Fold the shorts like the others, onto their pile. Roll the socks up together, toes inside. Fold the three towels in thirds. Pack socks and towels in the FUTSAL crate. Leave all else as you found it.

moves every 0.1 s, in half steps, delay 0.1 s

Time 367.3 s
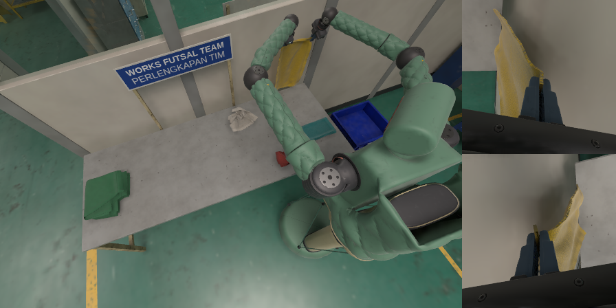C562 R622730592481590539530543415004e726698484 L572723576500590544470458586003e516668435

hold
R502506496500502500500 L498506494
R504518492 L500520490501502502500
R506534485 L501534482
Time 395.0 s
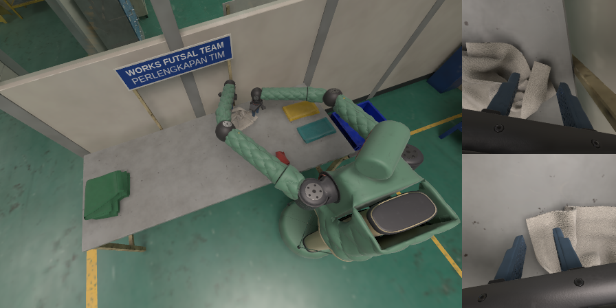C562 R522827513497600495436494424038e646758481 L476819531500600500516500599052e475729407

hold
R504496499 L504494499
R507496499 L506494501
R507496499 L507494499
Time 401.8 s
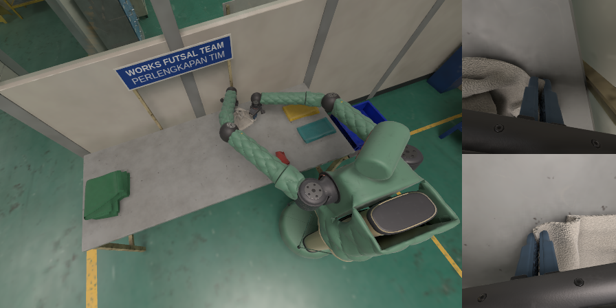C562 R521838511494600494436492424004e645766479 L477837532500600500523500597005e479739411

hold
R503500498e476506489 L502492499e522520521
R503490498e476496489 L502484499e522510521
R503476498e476484489 L503470498e522496521
R502460496e476472489 L503458498e522486521
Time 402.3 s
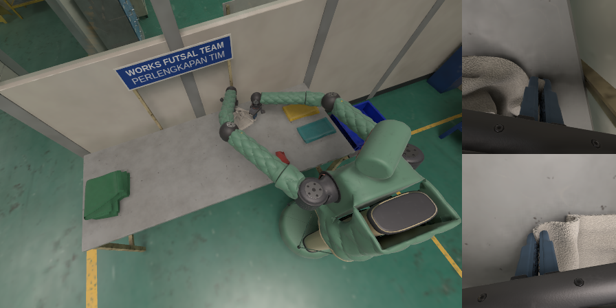C562 R521836511495600494436492424004e645763479 L477835533500600500523500597005e479736411

R502446496e477460490 L503444498e523476523
R503438498e477456490 L503438498e522472521
R503438500e477458490 L503436498e522472521
R502444499e476460489 L502442499e523476523
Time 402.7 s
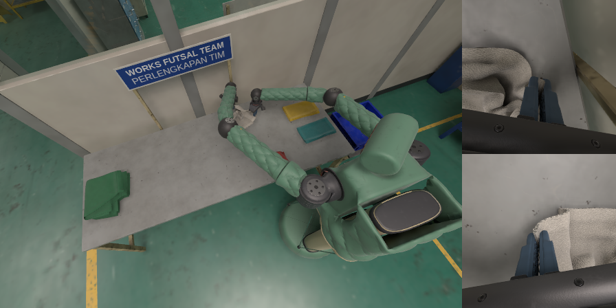C562 R521824511495600494436492424004e645752479 L477823533500600500523500597005e478725411

R503450498e476462489 L502448499e523478523
R503452498e476464489 L502452499e523478523
R502450499e476462489 L503450498e523478523
R503452498e476464489 L503450498e523480523
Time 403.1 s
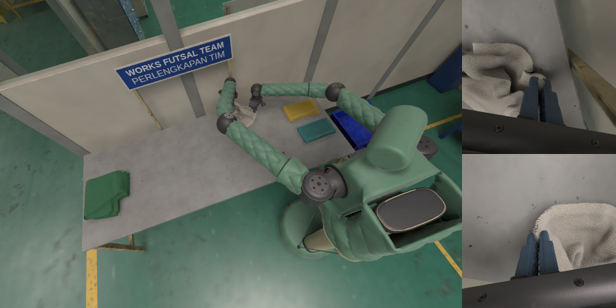C562 R520815511495600494436492424004e645742479 L477813533500600500523500597005e478715411

R503448498e476462489 L503448498e524478524
R503450498e476462489 L503448498e524478524
R503452498e473464488 L503452498e524480524
R502460499e473466488 L502460499e527484524
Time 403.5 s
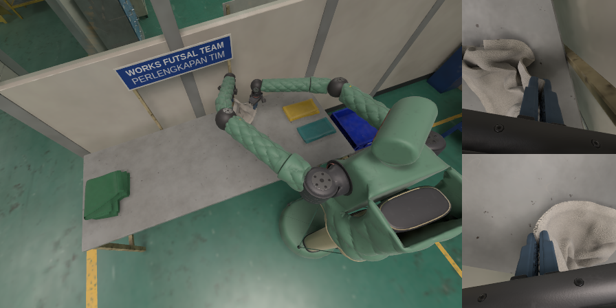C562 R521805511495600494436492424004e646733479 L477803533500600500523500597005e478705411

R502470499e472476487 L502470499e528494526
hold
hold
hold
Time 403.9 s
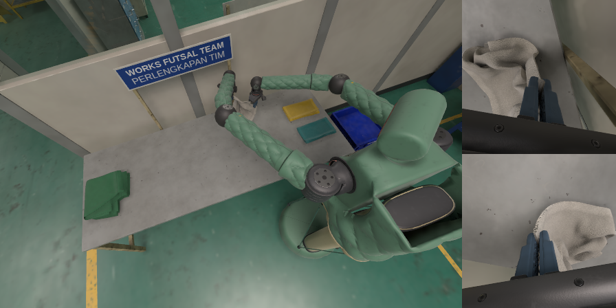C562 R520802510495600494436492424004e645729479 L477800533500600500523500597005e479702411

hold
hold
hold
hold
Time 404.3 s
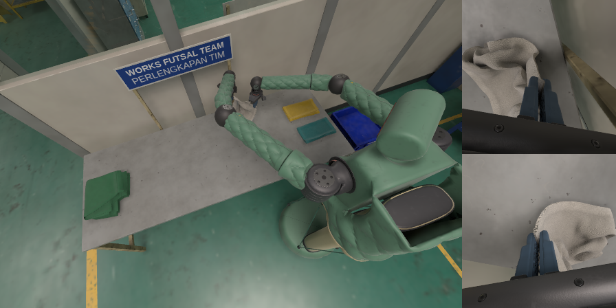C562 R520801511495600494436492424004e645728479 L477800533500600500523500597005e479701411

hold
R508484501502496499500 L506484495500498500500
R515472503504492499500 L509472493501496502500
R522456505506490498500 L514458492504494502500
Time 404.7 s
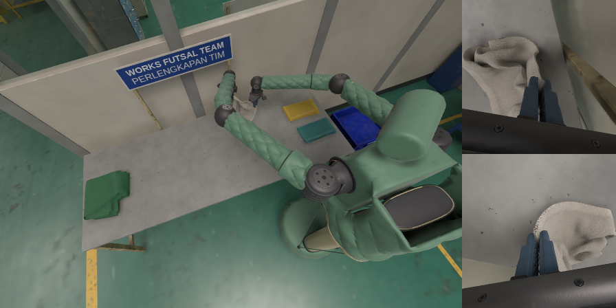C562 R521799511495600495438493422004e647727480 L478798532500600500522500598005e478700410

R527446509506486498500 L518446491504494502500
R532438511509484498500 L520440489503492500500
R532440511509482498500 L520442489503492500500e508484507
R530442512509482498500e506468508 L519444492504492502500e509480508
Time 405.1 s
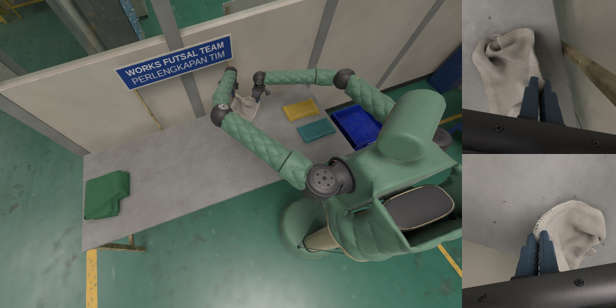C562 R527788513497600500447499415004e653721483 L481787530499600503517497599005e474693406

R530442512507482499500e506466508 L519444492504492502500e509482508
R530440512507484499500 L518444491503490500500
R532444511507484497500 L520444489503490500500
R530442512507482497500 L521444491503492500500
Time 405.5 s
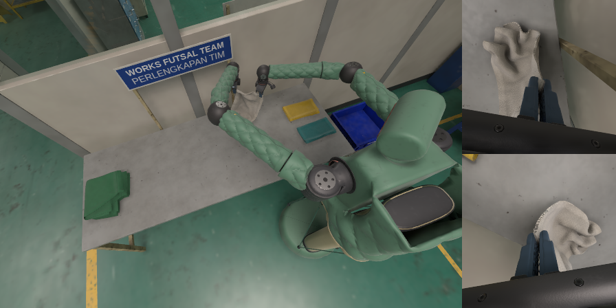C562 R533776516498600505457504410004e659712485 L485776529498600506510495599004e472685402

R531442513506482498500 L521442491504490502500
R532446515504482499500 L522444490506490501500e508482507
R531444516506480501500 L524444491506490501500
R531442519506480501500 L522442493504488499500
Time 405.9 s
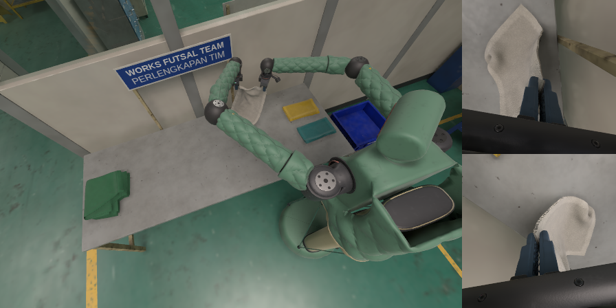C562 R539765520497600509470508405004e666706487 L489765527497600509504491600004e470678399

R529446520504480499500e504476502 L524444491504488499500
R529448523504482499500e504472502 L524446491503490500500
R529446523504482499500 L524446491504490502500
R529446523504480499500 L525446493506490501500e513486513
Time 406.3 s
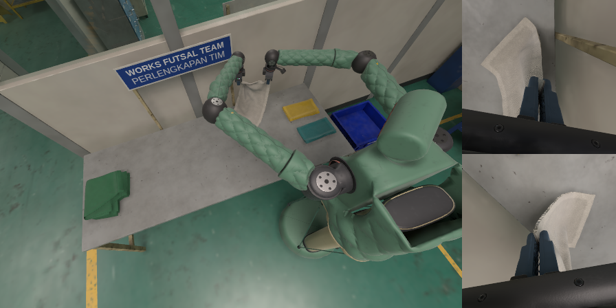C562 R545754525497599512483511402004e671699488 L493754526496599512496488599004e469673396

R529444523504480499500 L525444496504488499500
R530448525506482501500 L525444496504488499500
R529448523507482499500 L525448496504490499500
R527446524506480498500 L524444498506490501500e516484513
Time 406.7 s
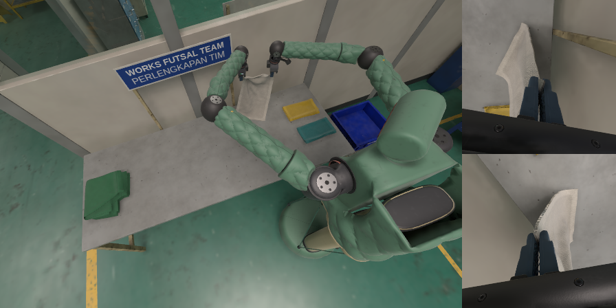C562 R550743530495599515497515401004e677693489 L498743525495599515488485598005e469667394

R527446524506480498500 L524446498506488501500
R527444527506480498500 L526444500506486501500
R528446526506480498500 L527446499504488499500
R527448527506480498500 L527446499506488498500
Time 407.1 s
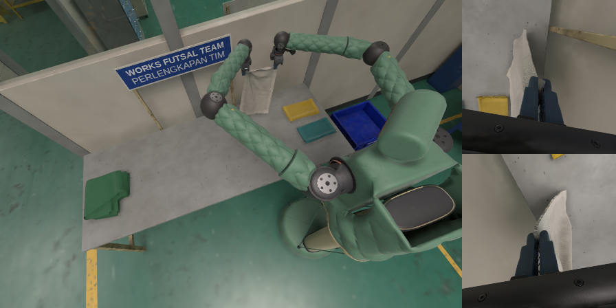C562 R555733536494598518512519403004e681688489 L502733525494598518480481596005e470661393

R527446527506480498500 L527446502507488499500e521484519
R525446528507480497500 L525446503506488501500e525480521
R525448528509480498500 L527446502504488499500
R520458522507484499500e492488499 L523456500504490499500
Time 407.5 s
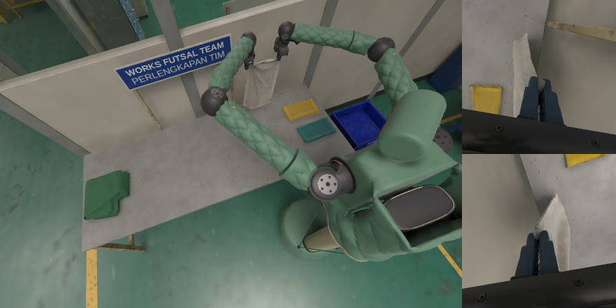C562 R560722542493597522526523406004e684683489 L508722526493597521472478593005e472655393

R515468516504488499500e490488497 L517468502504492499500
R509482508e482498499 L508480501
hold
hold
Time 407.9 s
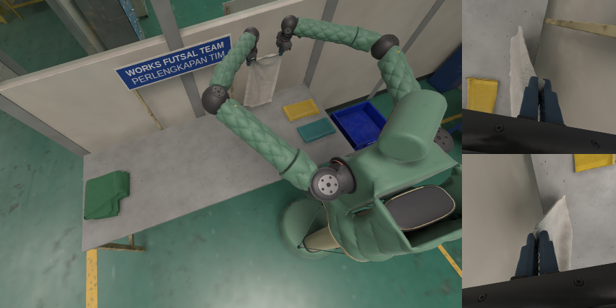C562 R562718545492597523531525408004e685680488 L509718527492597523469476592005e473653393

hold
hold
hold
hold
